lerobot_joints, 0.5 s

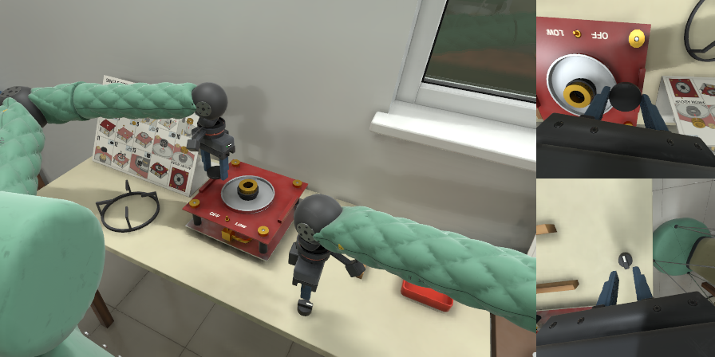R joints 112 41 -106 136 -79 77 162, 506 -80 90, 0 0 -100, -94 -33 0, 26. L joints 101 65 -89 126 100 -96 64, 606 305 151, 0 0 -100, -5 100 0, 53. Torso joints 460. Base. Camera 121 -279 731, 60 49 -63, 64 -76 2
{"right_j1.pos": 112.5, "right_j2.pos": 41.2, "right_j3.pos": -106.3, "right_j4.pos": 136.1, "right_j5.pos": -79.4, "right_j6.pos": 77.2, "right_j7.pos": 162.2, "right_grip.pos": 23, "left_j1.pos": 101.5, "left_j2.pos": 65.2, "left_j3.pos": -89.1, "left_j4.pos": 125.6, "left_j5.pos": 100.3, "left_j6.pos": -96.4, "left_j7.pos": 63.8, "left_grip.pos": 48, "t1.pos": 460.4, "forward.pos": 0.0, "left.pos": 0.0, "turn_left.pos": 0.0}

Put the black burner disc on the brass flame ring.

{"right_j1.pos": 112.5, "right_j2.pos": 41.1, "right_j3.pos": -106.3, "right_j4.pos": 136.2, "right_j5.pos": -79.5, "right_j6.pos": 77.2, "right_j7.pos": 162.4, "right_grip.pos": 23, "left_j1.pos": 102.2, "left_j2.pos": 55.2, "left_j3.pos": -89.7, "left_j4.pos": 121.6, "left_j5.pos": 101.1, "left_j6.pos": -95.3, "left_j7.pos": 79.5, "left_grip.pos": 43, "t1.pos": 460.5, "forward.pos": 0.0, "left.pos": 0.1, "turn_left.pos": 0.0}
